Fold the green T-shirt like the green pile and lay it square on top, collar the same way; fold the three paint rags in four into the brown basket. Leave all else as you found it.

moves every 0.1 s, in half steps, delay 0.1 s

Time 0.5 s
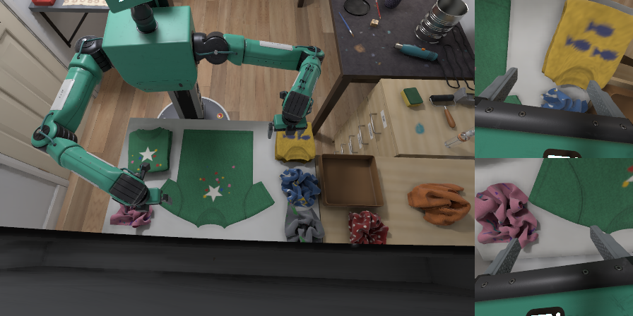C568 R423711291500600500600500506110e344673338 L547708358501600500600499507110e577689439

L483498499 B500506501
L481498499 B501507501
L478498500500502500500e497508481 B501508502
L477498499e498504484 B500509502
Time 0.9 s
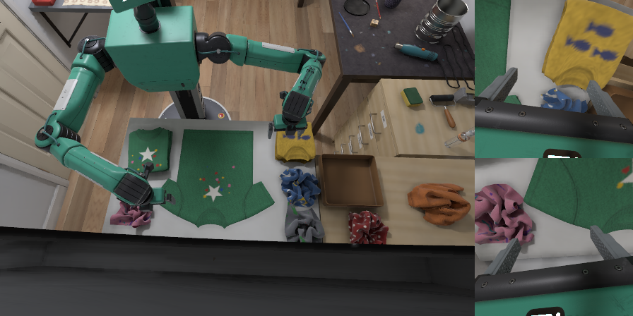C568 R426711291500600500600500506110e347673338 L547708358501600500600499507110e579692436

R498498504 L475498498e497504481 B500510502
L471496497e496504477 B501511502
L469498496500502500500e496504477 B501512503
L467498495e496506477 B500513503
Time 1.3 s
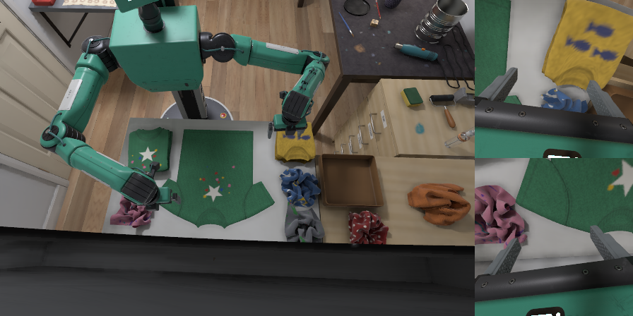C568 R431711291500600500600500507110e352672338 L547708358501600500600499507110e583692434

L467498497e496504477 B500514503
L464496498e494504472 B501515503
L463498496500502500500e496504472 B501516503
L462498493e496502472 B501516503
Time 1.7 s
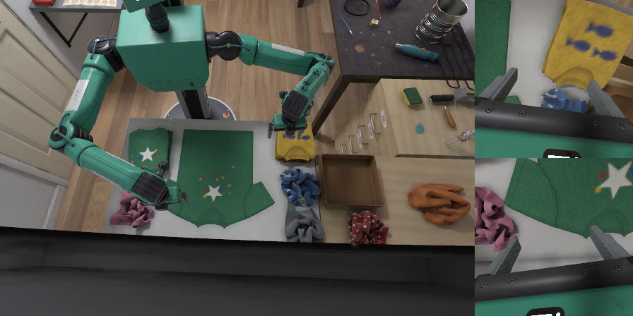C568 R440711291500600500600500508110e361673337 L547708358501600500600499507110e590692430

L461498495e492504467 B501516504
L458496496500502500500e492502467 B501516504
L458498496e492502467 B500517503
L459498494e492502467 B500517503
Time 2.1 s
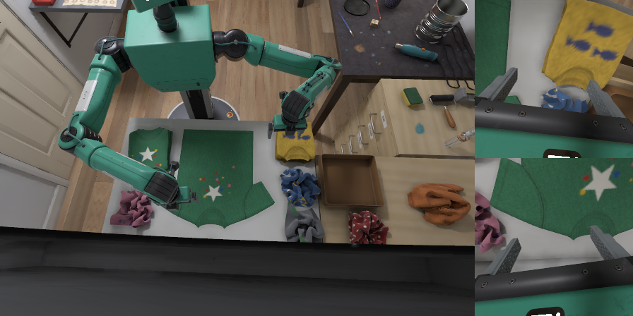C568 R449711292500600500600500509110e369673337 L547708358501600501600499506110e596692426

L458498496e493502469 B501517504
L458498496499502502500e488502465 B501517504
L457498493e487504462 B501518504
L459498494500502500500e490502466 B501518504
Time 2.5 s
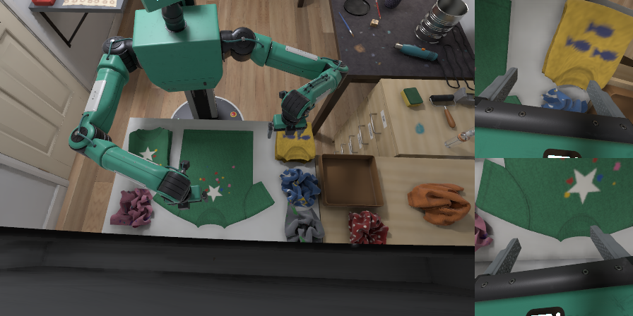C568 R457711292500600500599500510110e376672337 L547708358501600500600499507110e600692422

L458498496e487500462 B501517503
L458498496500502500500e488502465 B501516503
L459496494e487502464 B500516503
L461496495498502499500e488502467 B500516504
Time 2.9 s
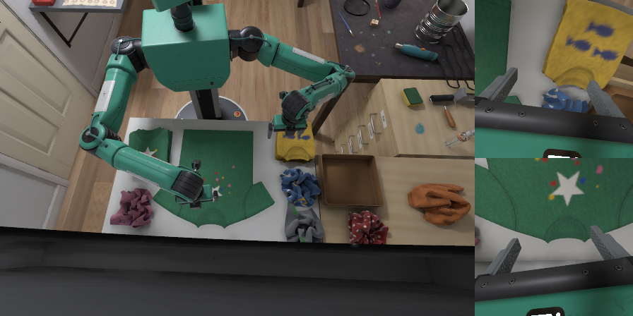C568 R466711293500600500599500511110e384673336 L547709358501600500600499506110e606692417

L465498496e489502469 B501515503
L465498496500502500500e489502469 B501515503
L466498495e487502469 B501514503
L467498495e486502471 B501513503
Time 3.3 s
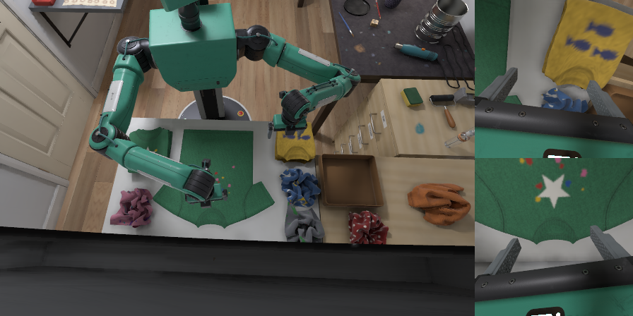C568 R474711293500600500599500512110e392673336 L547708358501600500600499506110e610692412

L470498499e485502472 B500512503
L471498497e488502476 B500512502
L475498498500502500500e491502479 B500511502
L477498497 B501509502
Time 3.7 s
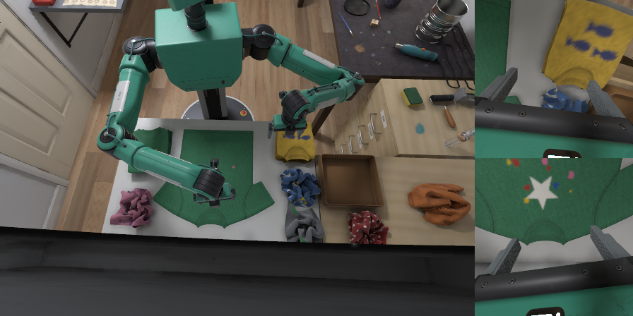C568 R481711294500600500599500513110e398673336 L547708358501600500600499507110e613692408

L479498498 B501508502
L479496498 B500507502
L483496499 B500506501
L487498501 B500505501
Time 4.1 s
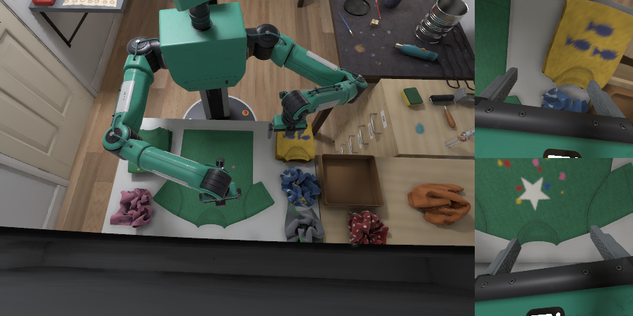C568 R485711294500600500599500513110e403673336 L547708358501600500600499506110e615692405

L489498500 B500504501
L491498501 B500503501
hold
hold
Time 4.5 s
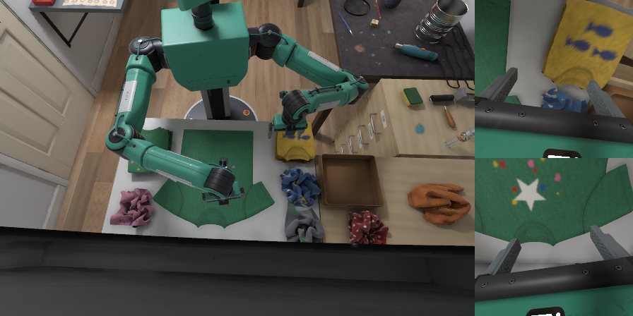C568 R488711295500600500599500514110e405673336 L547708358501600500600499507110e616693404

hold
R500500496500502500495 L480498511500500500495e497490492
R505502489500504500486 L459500520500502500486e492476482
R507506483500504500500 L439502527500504500500e491464475
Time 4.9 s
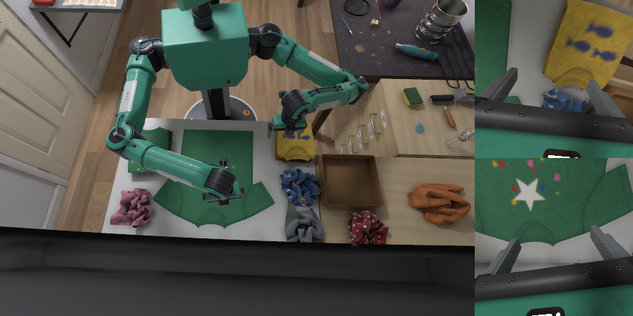C568 R488711294500600500599500513110e406673336 L545708359501600500600499507106e616692404

R508510480500506500489 L428506533500504500489e482462465
R509516478498508499500 L422512537500504500500e481458462
R510520476498508499489 L422518537500504500489e474462457
R510522476500508500500 L423522535499506502500e470458457
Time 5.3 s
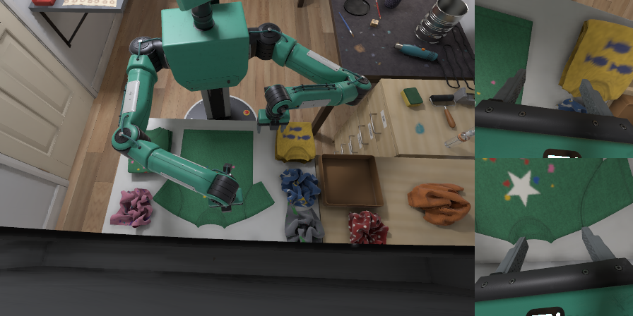C568 R490714290500600500600500509085e410673336 L531710365501600500600499504085e613684397

R509528478500508500487 L424530534501506503487e463476453
R510534480498508499500 L427536531501504503500e456498449
R508542480498508499485 L430544529500504500485e449522445
R506544479500510500500 L433548527499506502500
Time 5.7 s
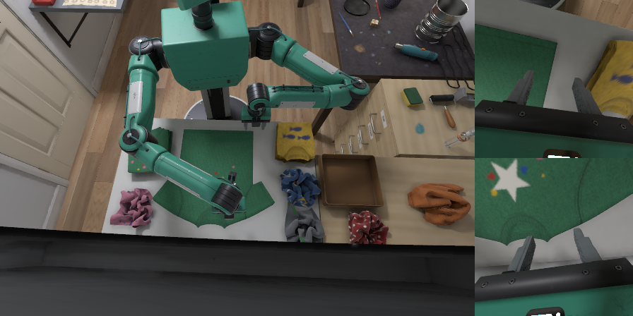C568 R493721284500600500600500502050e416677336 L514718372501600500600499500050e602679383

R506550481500510500500 L438554524499506502500
R507552483 L449562520499504502500
R505556489 L459568516
R501546492 L472558510
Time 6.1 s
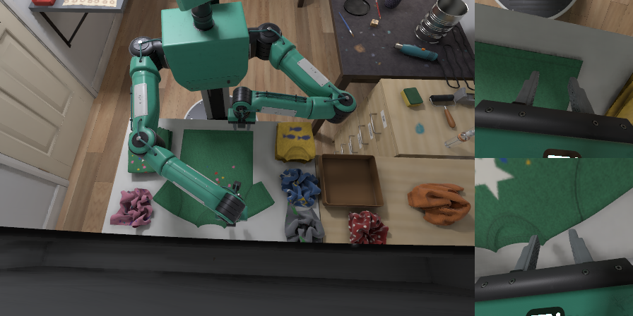C568 R494731280500600501600500497046e420681337 L503729377500600500600500497046e594686376

R501532498 L483540504
R501514503 L492520503500500500500
hold
hold
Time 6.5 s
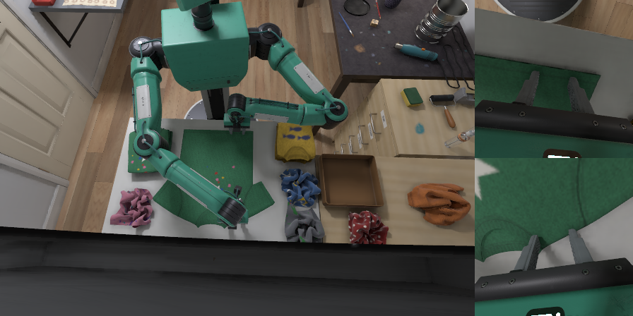C568 R495739279500600500600500497046e422684338 L499739378500600500600500496046e590692374

hold
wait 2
R497496503 L497496501
R497494503
hold
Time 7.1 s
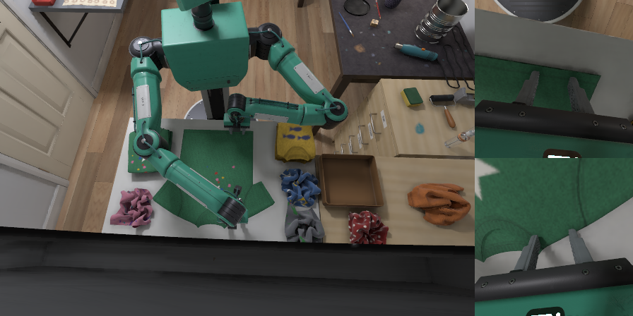C568 R495739279500600500600500497046e422684337 L499738378500600500600500496046e590692374

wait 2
R499500502 L499500502
R499502502 L499502502
R498506504 L498504504
R498506504 L499504502
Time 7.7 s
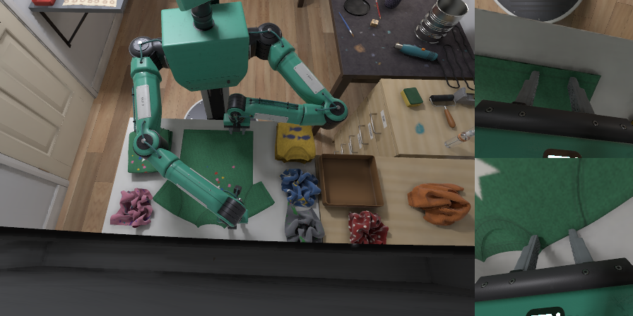C568 R495739279500600500600500497046e422684337 L499739378500600500600500496046e590692374

R497506501 L497504501
R497504501 L497504501
R499504502
hold
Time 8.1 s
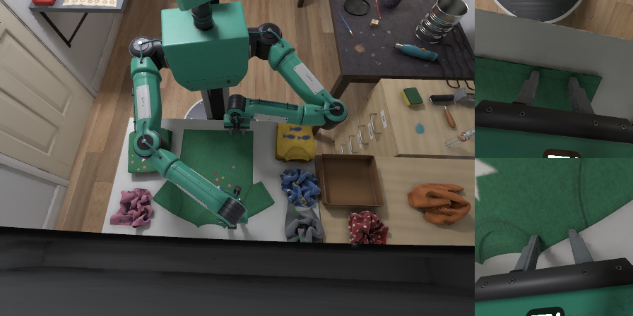C568 R495740279500600500600500497046e422685338 L499740378500600500600500496046e590693375

L499498502
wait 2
L499500502
R498502504 L499502502
L497504501
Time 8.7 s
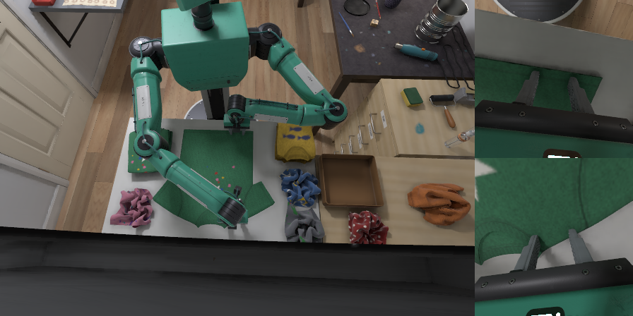C568 R495741279500600500600500497046e422685338 L499740378500600500600500496046e590693375

R497504501 L497504501
R497506501 L499504502
R497504501500502500500 L499504502
hold
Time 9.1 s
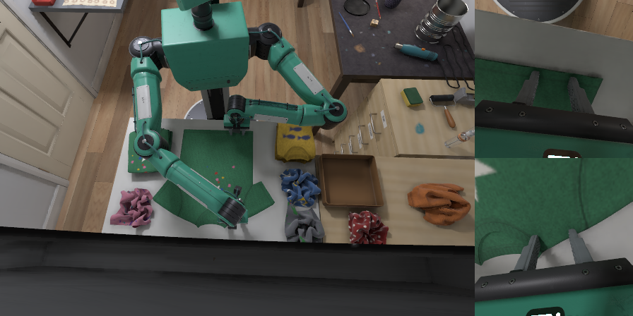C568 R495741279500600500600500497046e422686338 L499741378500600500600500496046e590694375

R499506502
hold
L499504502
hold
R497504501
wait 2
R497504501500500500491 L499504502500500500491
hold
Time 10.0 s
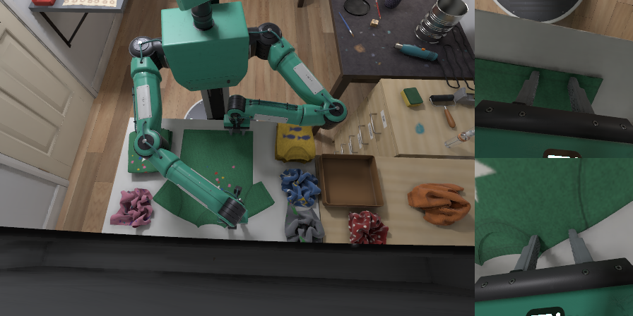C568 R495741279500600500600500496046e422686338 L499741378500600500600500496045e590694375

hold
R499506502500500500503 L499504502500500500503
R499506502500500500496 L499504502500500500496
hold
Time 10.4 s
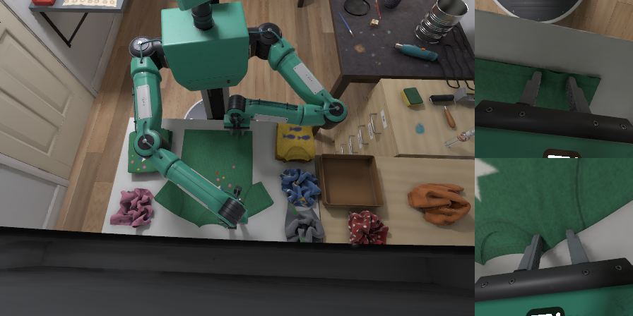C568 R495741279500600500600500496036e422686338 L499741378500600500600500496036e590694375

R497504501
hold
R497506501500500500493 L497502501500500500493
hold
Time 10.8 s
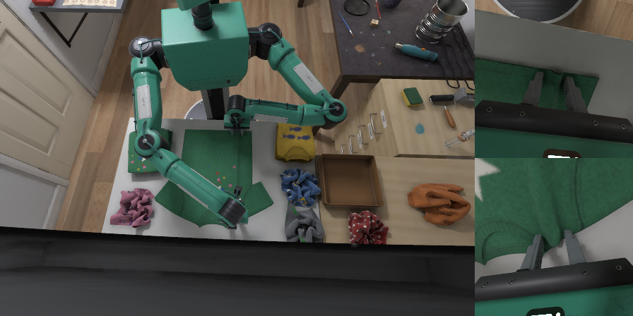C568 R495741279500600500600500496027e422686338 L499741378500600500600500496027e590694375

R497504503 L499504502
hold
R497506501500500500495 L499504502500500500495
hold
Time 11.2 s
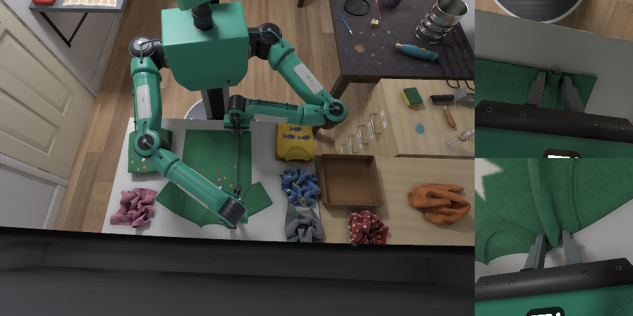C568 R495741279500600500600500496022e422686338 L499741378500600500600500496022e590694375

hold
hold
R499504502500500500493 L499504502500500500493
hold
hold
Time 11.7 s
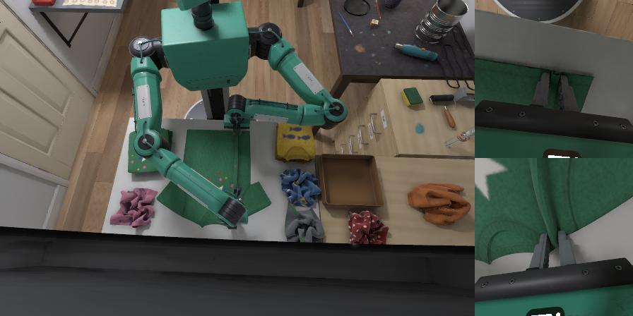C568 R495741279500600500600500496015e422685338 L499741378500600499600500496015e590694375

R497506501
R497506501498500499495 L499504502500500500495
hold
hold
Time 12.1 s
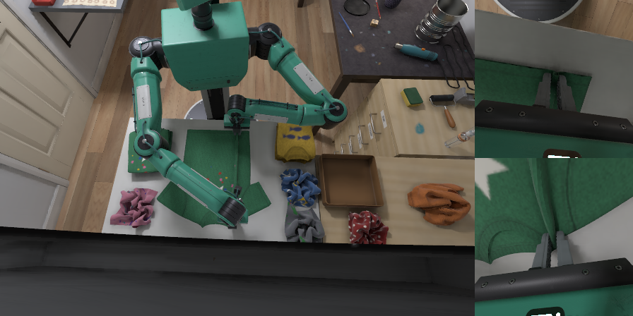C568 R495741279500600500600500496010e422686338 L499741378500600499600500496011e590694375

hold
R499504502500500500497 L497504501501500498496
hold
R497506501500500500503 L499504502500500500503
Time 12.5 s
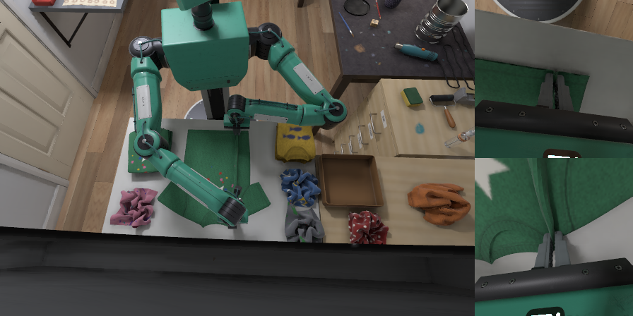C568 R495741279500600500600500496005e422686338 L498741378500600500600500496005e590694375

hold
R497504501500500500495 L499504502502500501495
hold
R497506501 L499504502500500500500
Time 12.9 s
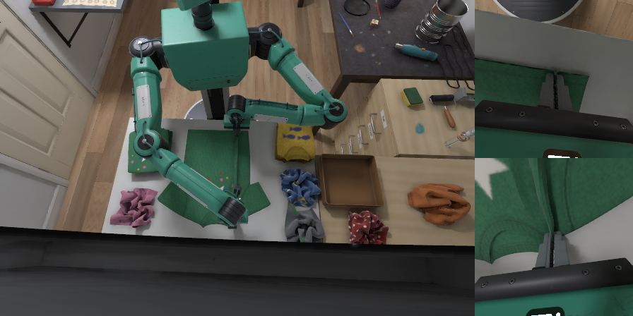C568 R495741279500600500600500496003e422685338 L499741378500600500600500496003e590694375

hold
hold
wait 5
R499494502 L499492502
R499480502 L500478500
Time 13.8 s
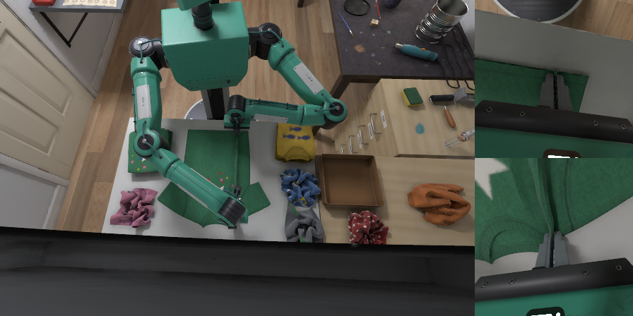C568 R495741279500600500600500496003e422686338 L499741378500600500600500496003e590694375

R501464503 L502464501
R501450503 L503452503501500498500
R504446502498500495500 L505448504500500496500
R506448500495500491500 L506448502500500494500
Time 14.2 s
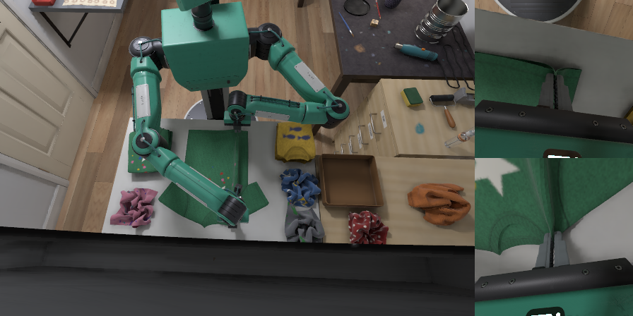C568 R496733279500600500600500496003e422682337 L499733378500600500600500496003e590690374

R507450499493500491500 L508450501500500489500e494444489
R509448499491500490500 L511450500500500489500e495426491
R512448503492500488500 L511450500500500489500e497430497
R512450503492500488500 L510452502500500489500e498434499
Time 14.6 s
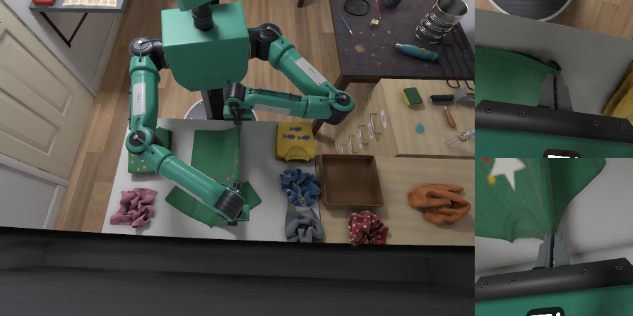C568 R498722278508600494600492497003e419678337 L502722378507600500600493496003e589678372

R510462502493500491500 L510462502499500491500e497444503
R506472500494500493500 L508472501500500494500e502460505
R504486502 L504486502e505480504
hold
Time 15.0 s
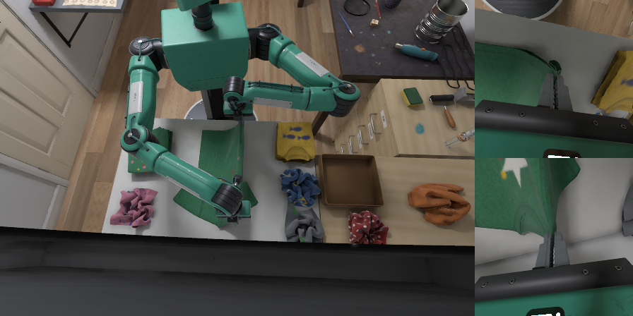C568 R500715279514599490599486497003e416675336 L504715378512599500599488496003e589666373

R499498502
hold
hold
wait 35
R504486502497500497500 L504486502499500497500
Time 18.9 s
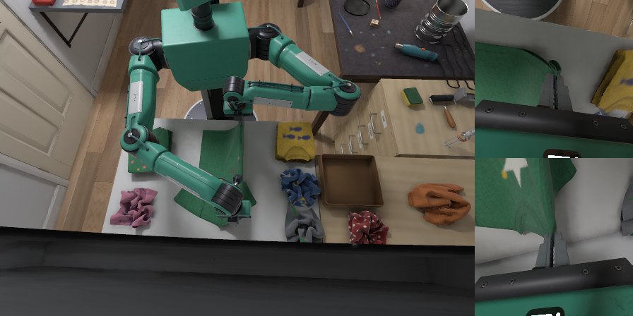C568 R500715278513599490599486497003e416674336 L504715378512599500599488496003e589665373

R510470502496498494500 L510470502498500495500
R514454502495498491500 L516454502499500491500e507442516
R519446501494498489500 L521446502500500489500e508426523
R523442501492498488500 L522442500500500489500e509420530
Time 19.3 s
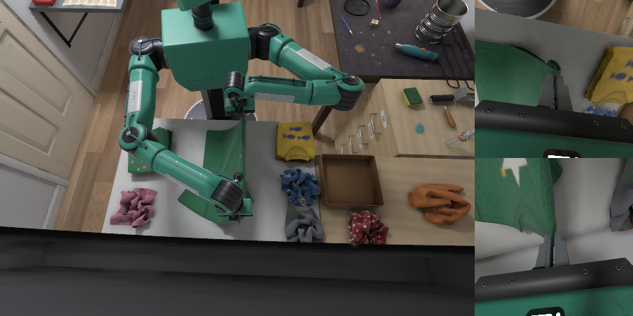C568 R503708278518598487598482498003e416672337 L506708378516599499599484496003e589658374

R523440501492498488500 L523444501500500489500e506426533
R523440501492498488500 L525442502498500488500e506424537
R523442501493496486500 L525442502498500488500e505434536
R526442500493496486500 L523442501500500489500e504432543
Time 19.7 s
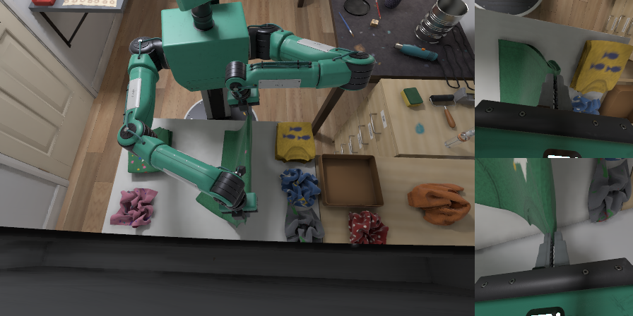C568 R508696278526595482596473501003e417668337 L512696377524597499597476496003e591642382

R526444500492498488500 L523444501500500489500e502438542
R525444502492498488500 L526444500498500488500e503438546
R527442502492498488500 L528444501498500488500e502436553
R527442502494498489500 L527444502500500489500e501440555
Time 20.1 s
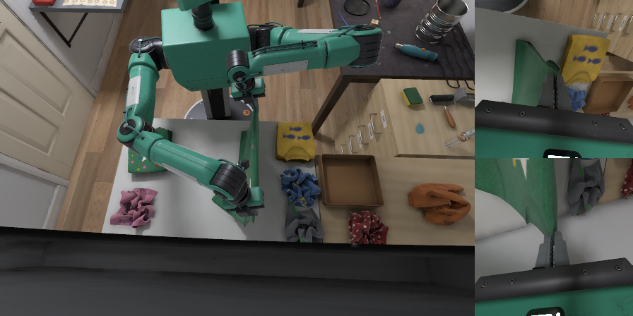C568 R514684278535591478594465505003e419663338 L518684377531595498595469496003e592627391

R528442501494496489500 L525444502499498491500e500448552
R527444498494496489500 L526444500499498491500e498448558
R528446501494498489500 L528444501499500491500e497450559
R528444501491498490500 L530444501499500491500e498458553
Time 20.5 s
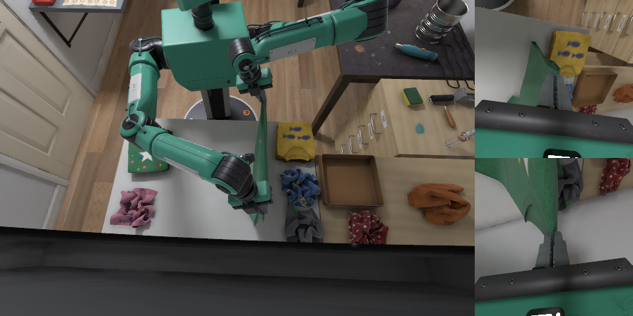C568 R520673278542587475590458509003e423658339 L524673377537593499593463497003e592615404

R530444501491498490500 L530444501500500489500e494460552
R530446501494496489500 L530446501500500489500e496474542
R528446501494496489500 L528446501497500490500e503488529
R530446500494498489500 L530446500499500491500e507496520
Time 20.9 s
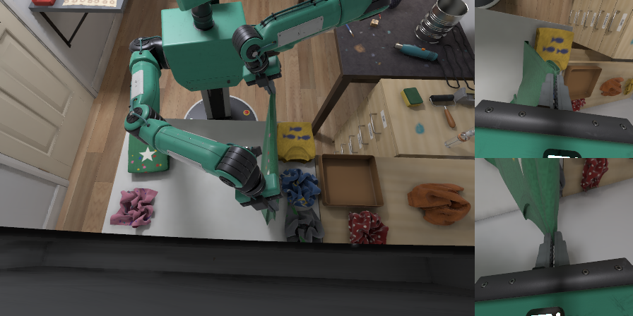C568 R527661278549582472587452513003e428653341 L531661377542591498590458497003e591607416

R530448500494498489500 L530448500499500491500e507496516
R523456501495498491500 L523460501499500491500e504498510
R514470502496498494500 L514472502e501498507
R506484502 L506484502500500496500
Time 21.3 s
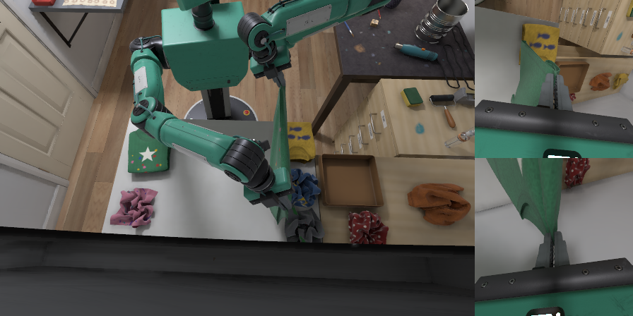C568 R534651277555578470583447516003e435648345 L537651377547588498588453497003e593606421

hold
hold
hold
hold
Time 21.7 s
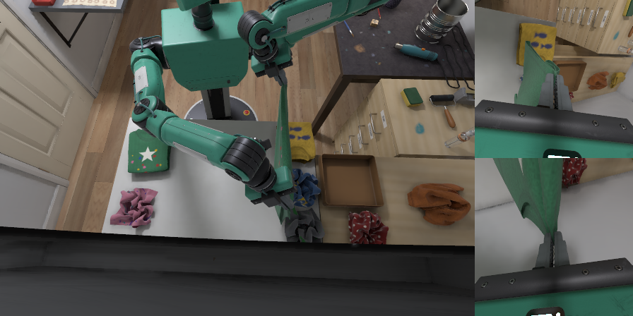C568 R534651277555578470583447516003e436647345 L538650377548588498588452497003e593606421

hold
hold
L495498502
hold
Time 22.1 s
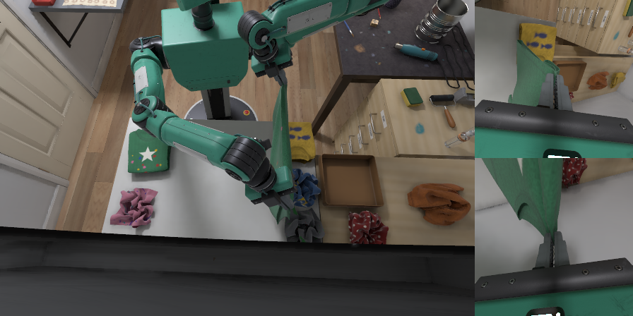C568 R534651277555578470583447516003e436647345 L538651377548588498588452497003e593606421

hold
hold
hold
hold
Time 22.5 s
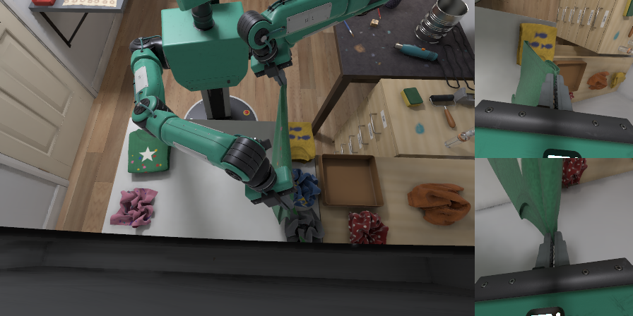C568 R534651277555578470583447516003e436647345 L537651377548588498588452497003e593606421

hold
hold
hold
hold
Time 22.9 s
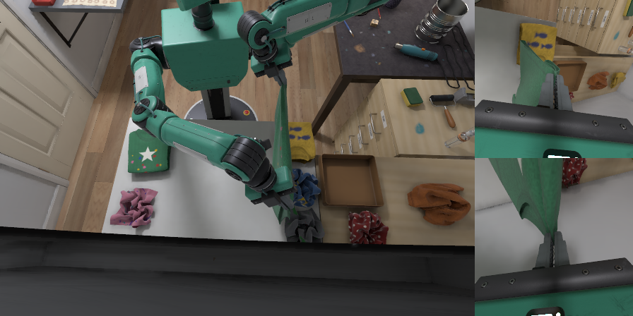C568 R534651277555578470583447516003e436647345 L537651377548588498588452497003e593606421

hold
hold
hold
hold
hold
